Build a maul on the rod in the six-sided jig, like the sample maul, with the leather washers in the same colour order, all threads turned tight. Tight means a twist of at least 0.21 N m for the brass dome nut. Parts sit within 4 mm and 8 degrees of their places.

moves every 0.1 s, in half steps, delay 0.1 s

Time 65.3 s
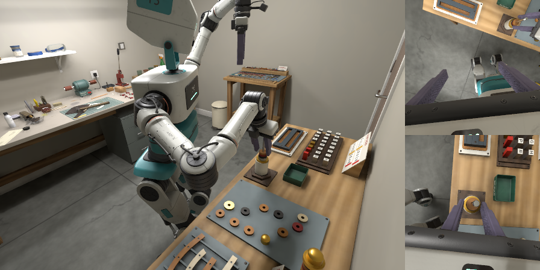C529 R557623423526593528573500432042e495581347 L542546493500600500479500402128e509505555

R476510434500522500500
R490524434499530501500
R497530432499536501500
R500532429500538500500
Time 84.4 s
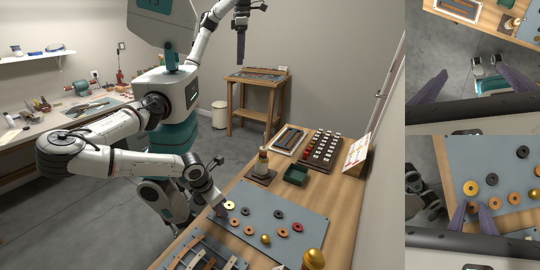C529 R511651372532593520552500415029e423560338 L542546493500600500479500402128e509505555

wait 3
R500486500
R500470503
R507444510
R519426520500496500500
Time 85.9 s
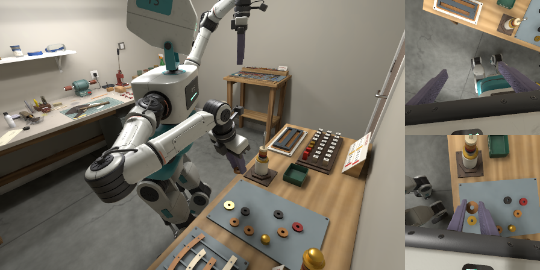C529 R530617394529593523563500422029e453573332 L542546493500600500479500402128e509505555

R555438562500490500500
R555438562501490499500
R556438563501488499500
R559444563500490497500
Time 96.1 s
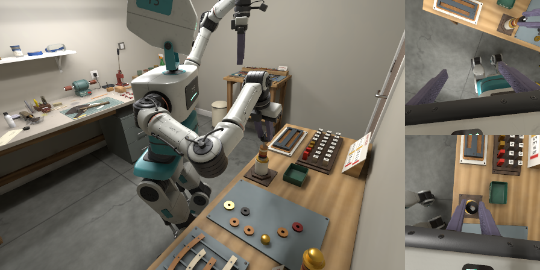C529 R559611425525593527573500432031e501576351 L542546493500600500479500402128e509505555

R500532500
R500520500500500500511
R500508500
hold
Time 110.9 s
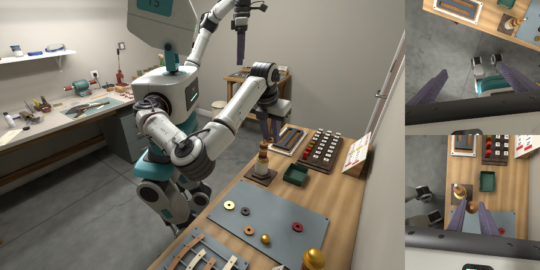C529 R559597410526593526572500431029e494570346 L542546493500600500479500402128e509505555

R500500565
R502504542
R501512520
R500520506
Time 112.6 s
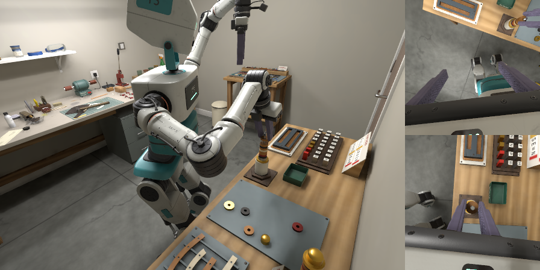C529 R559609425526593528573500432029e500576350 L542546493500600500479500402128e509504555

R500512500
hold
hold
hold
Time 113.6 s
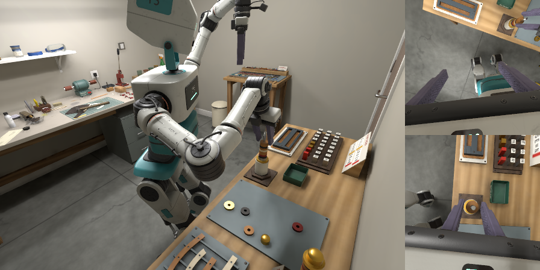C529 R558611425526593528573500432041e499576349 L542546493500600500479500402128e509504555

R475500442499502501500
R493516428499506501500
R515532419500510500500
R526542413500512500500
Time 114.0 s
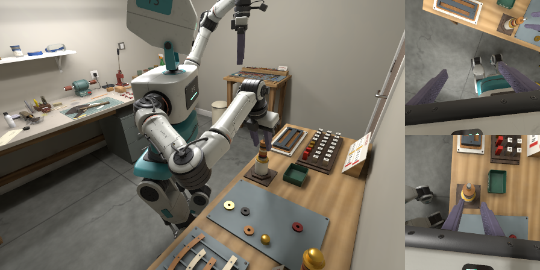C529 R555613410526593526571500430041e486578341 L542546493500600500479500402128e509505555

R529544410500512500500
R531544411500512500500
R531544411500512500500
R529544410499514499500
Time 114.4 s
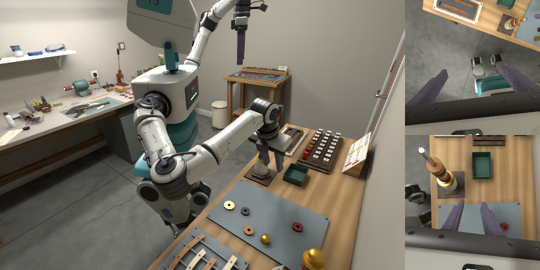C529 R561623390528593525564501423041e478580338 L542546493500600500479500402128e509504555

R529544410499514499500
R531544411500512500500
R529546413500512500500
R527546418499512499500
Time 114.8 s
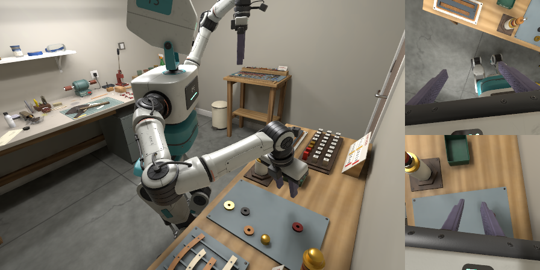C529 R567631373530593522558501418041e475582337 L542546493500600500479500402128e509504555

R523546428497510500500
R515540454
R508530477
R502514491
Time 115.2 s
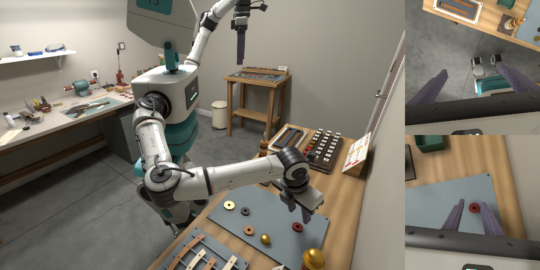C529 R572641358531593520552501415041e476585338 L542546493500600500479500402128e509504555

R500504497
hold
hold
R500510500
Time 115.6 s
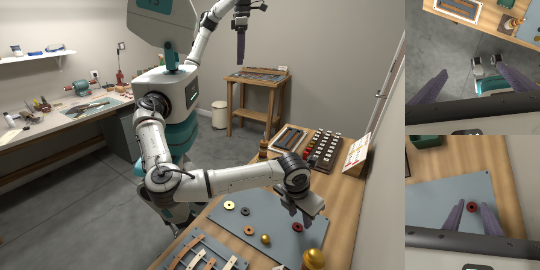C529 R572643357532593520552500415041e476585338 L542546493500600500479500402128e509504555

R500522500
R501530501
R501530501
R500522500
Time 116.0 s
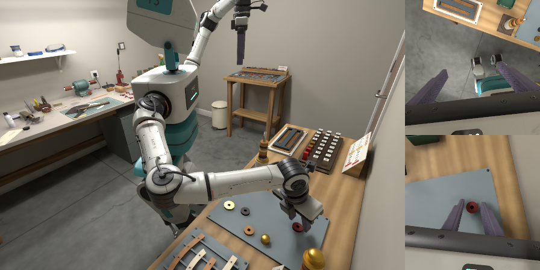C529 R572649357532593520552500415041e476587339 L542546493500600500479500402128e509504555

R500514500
hold
R500502500
R500500500500500500460
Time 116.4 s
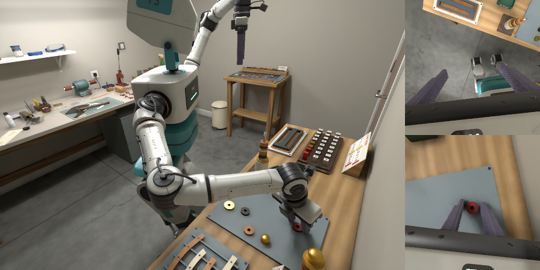C529 R572651357532593519552500415041e476588339 L542546493500600500479500402128e509504555

hold
R500500500
hold
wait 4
R500488500
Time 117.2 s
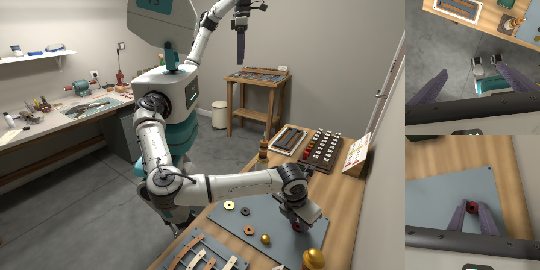C529 R572651357532593520552500415030e476588339 L542546493500600500479500402128e509504555

R499470501
R498444511
R495426526500496500500
R490422546500492500500
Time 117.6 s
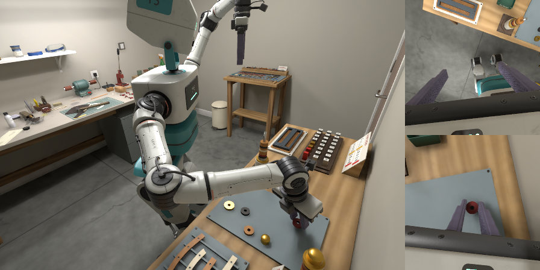C529 R572644358532593520552500415030e476586338 L542546493500600500479500402128e509504555

R487428564500490500500
R486434577500490500500
R485436581501488501500
R486436580501488501500
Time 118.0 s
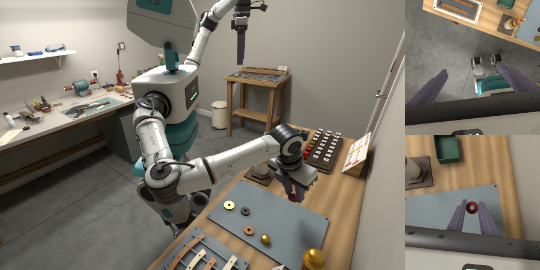C529 R569628371531593521557499418030e477582338 L542546493500600500479500402128e509504555

R485436578501488501500
R485436578501488501500
R485434581500488500500e536474514
R485436581500488500500
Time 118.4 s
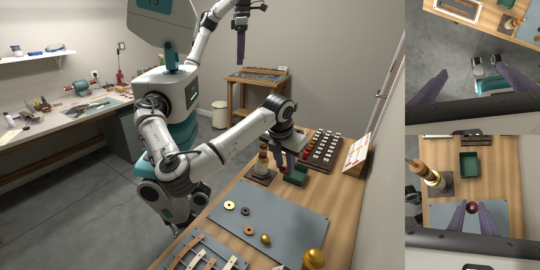C529 R566614388529593524565500424030e484578340 L542546493500600500479500402128e509504555

R485436578501488501500
R486440580501488501500
R485446584501490499500
R483464586501494499500
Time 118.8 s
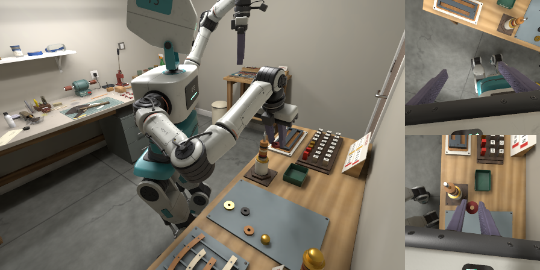C529 R562598408526593527572500430030e497571347 L542546493500600500479500402128e509504555

R485484581500496500500
R488500563
R493504540
R495512517
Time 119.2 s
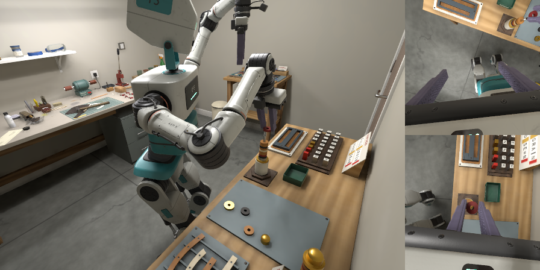C529 R559595423526593527573499432030e503569352 L542546493500600500479500402128e509504555

R499520504
R500522500
R501520499
hold
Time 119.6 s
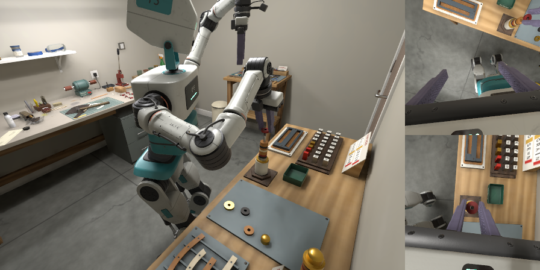C529 R559598425526593527574500432030e503570352 L542546493500600500479500402128e509504555

R500504500
hold
hold
R500510500
R500520500
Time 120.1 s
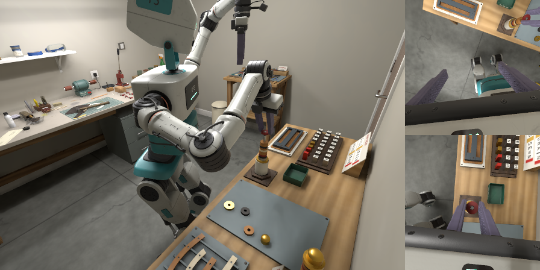C529 R559600425526593527573500432030e503571352 L542546493500600500479500402128e509504555

R500534500
R500540500
R500534500
R500522500500500500512
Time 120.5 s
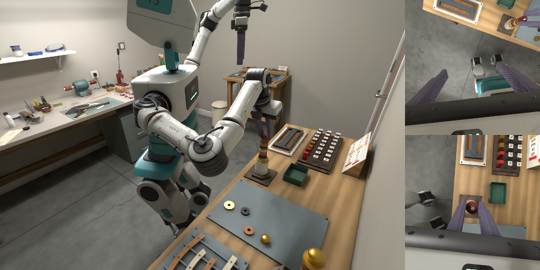C529 R559608425525593527574500432030e501576351 L542546493500600500479500402128e509504555

hold
R500502500
hold
hold
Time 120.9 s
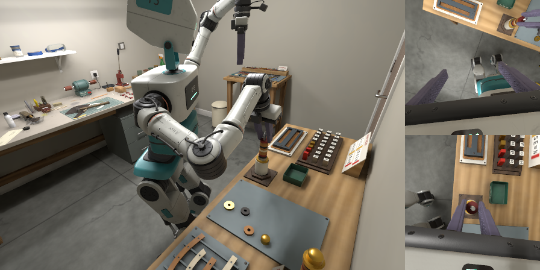C529 R559610425526593527574500432039e501576351 L542546493500600500479500402128e509504555

hold
hold
R500500500
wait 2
R491496489
R479494475
R466496455500502500500
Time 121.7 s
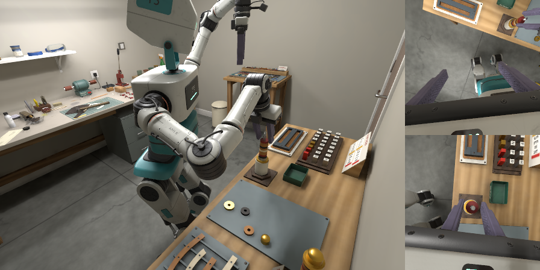C529 R558609424525593527574500432042e500576350 L542546493500600500479500402128e509504555

R456504435500504500500
R462520421501508501500
R468538413501510501500
R471546411500510500500
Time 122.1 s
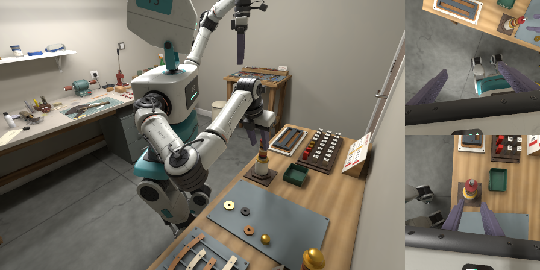C529 R549612409527593527570500429042e481578339 L542546493500600500479500402128e509504555

R472546409499512501500
R474546410499512501500
R473546412500512500500
R471546411500512500500
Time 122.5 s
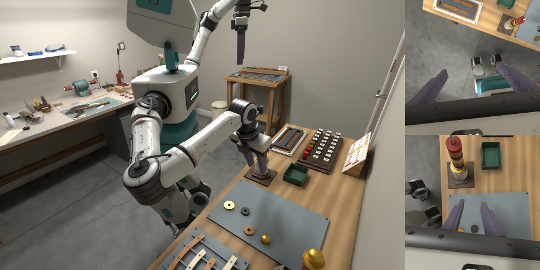C529 R544621391528593524565500424042e465578334 L542546493500600500479500402128e509504555

R472546409500512500500
R474546410500512500500
R473546412499512501500
R474548416497512500500
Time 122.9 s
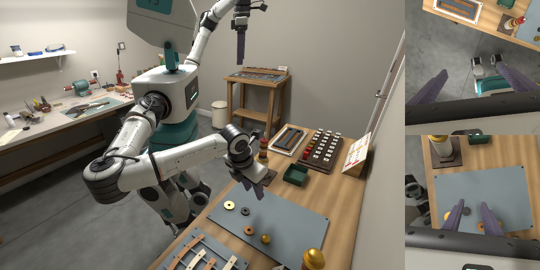C529 R537632369531593522557501418042e443571333 L542546493500600500479500402128e509504555

R477548427499510499500
R484540452
R492530476
R497516492
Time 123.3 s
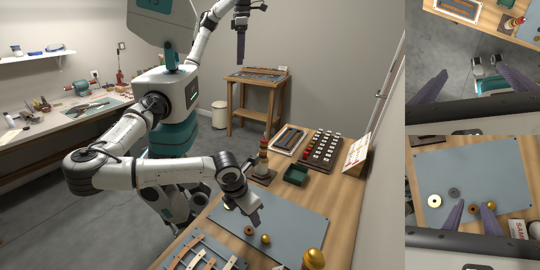C529 R533642356532592520552500415042e437568334 L542546493500600500479500402128e509504555

R500504497
hold
hold
R501512501
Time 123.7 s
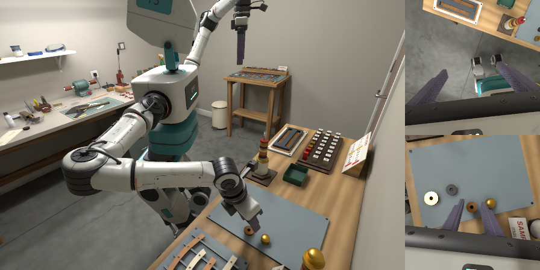C529 R533643355532593520552500415042e437568334 L542546493500600500479500402128e509504555

R501524501
R500530500
R500528500
R500522500
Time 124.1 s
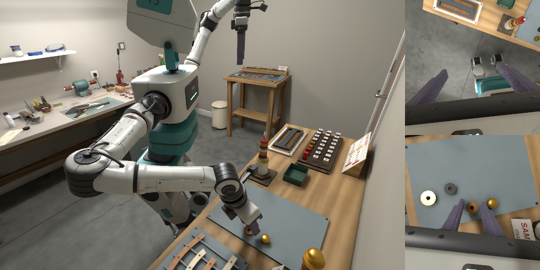C529 R533649355532593520552500415042e438570333 L542546493500600500479500402128e509504555

R499514499
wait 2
R500500500500500500460
R500500500500500500460
R500500500500500500460
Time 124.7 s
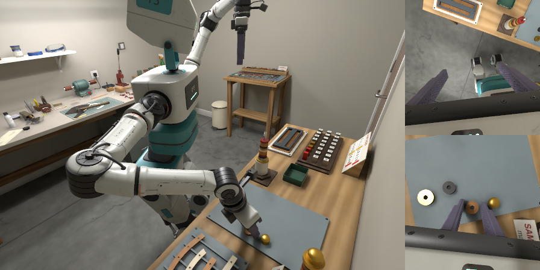C529 R533651355532593520552500415042e439570333 L542546493500600500479500402128e509504555

hold
R500500500500500500471
hold
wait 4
R500486500
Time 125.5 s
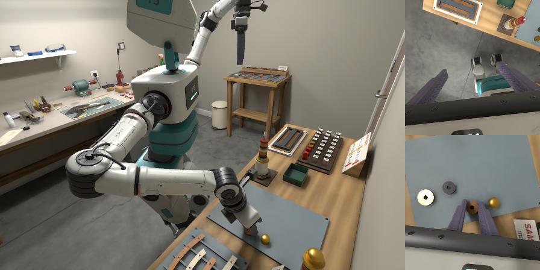C529 R533651355532593520552500415029e439570333 L542546493500600500479500402128e509504555

R501468501
R506442514500498500500
R511424529500496500500
R519422550499494501500
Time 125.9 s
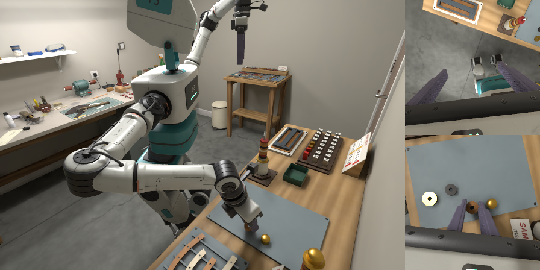C529 R534641357532593520553500415029e438569333 L542546493500600500479500402128e509504555

R525430570501490501500
R530436580501488501500
R530438582500488500500e569520496
R531438581500490500500
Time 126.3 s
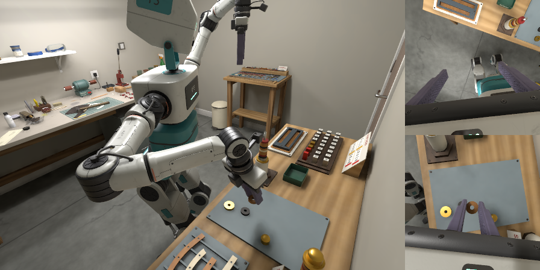C529 R539626372530593522559500419029e451574332 L542546493500600500479500402128e509504555

R531436581500490500500
R529438581501488501500
R530438580503488500500
R531436581501488499500
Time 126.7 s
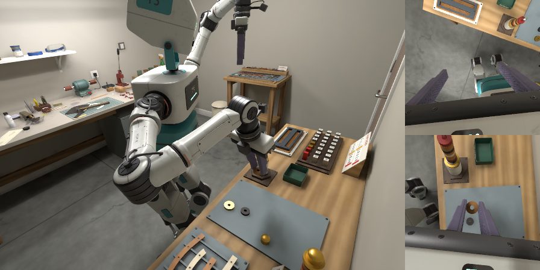C529 R545614388528593524565500424029e466576334 L542546493500600500479500402128e509504555

R530436582500488500500
R530440582500490500500
R532446584501490499500e584470545 Le499500501
R533464585
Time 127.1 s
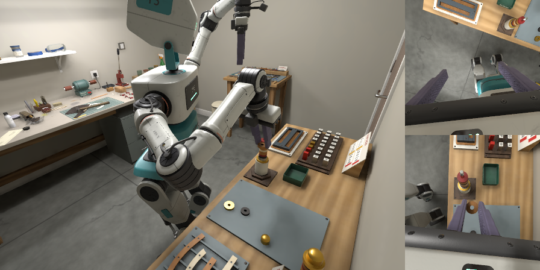C529 R552600406526593526571500430029e487573342 L542546493500600500479500402128e509504555

R530484582500496500500
R524498563
R516504539501500499500
R508512518
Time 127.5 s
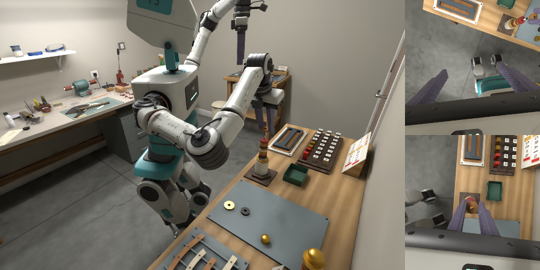C529 R558595424525593527574500432029e503569353 L542546493500600500479500402128e509504555

R502520504
R500522500
R500520500
R500512500
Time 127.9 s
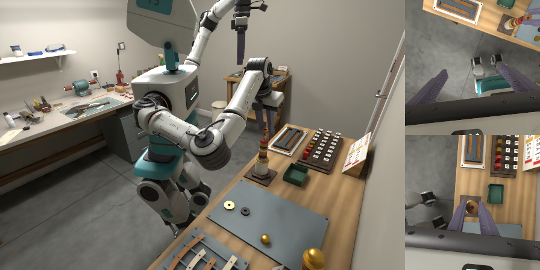C529 R559598425525593528573500432029e503571352 L542546493500600500479500402128e509504555

hold
hold
R500508500
R500516500
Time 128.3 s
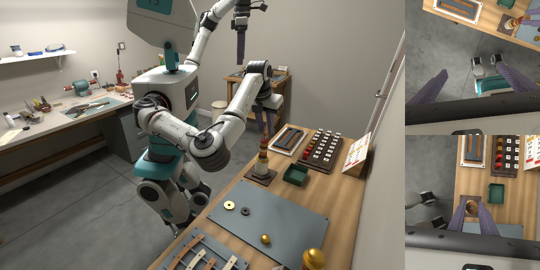C529 R559600425525593528573500432029e503571352 L542546493500600500479500402128e509504555

R500526500
R500532500
R500528500
R500516500500500500513
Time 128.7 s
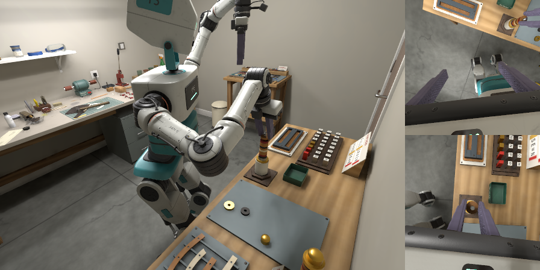C529 R559606425525593528573500432029e502574351 L542546493500600500479500402128e509504555

R500508500
hold
hold
hold
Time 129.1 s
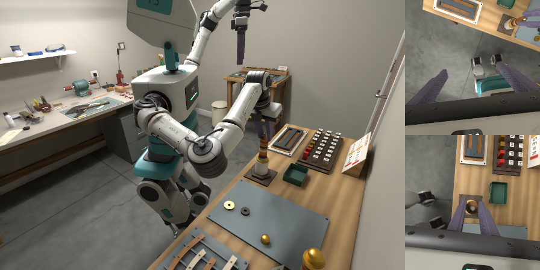C529 R559608425525593528573500432032e501575351 L542546493500600500479500402128e509504555

hold
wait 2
R491496489
R481494477
R466498460500502500500
